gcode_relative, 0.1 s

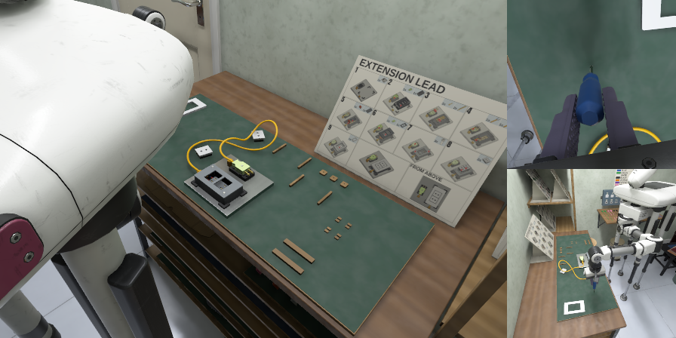R 726 229 127, -1 2 -100, 94 -34 -1, 23. Base. Camera -12 -348 636, 71 27 -65, 37 -93 2

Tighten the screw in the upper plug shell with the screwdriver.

G91 G1 X0.0 Y0.0 Z0.0 A0.0 B0.0 C0.0 S20.6
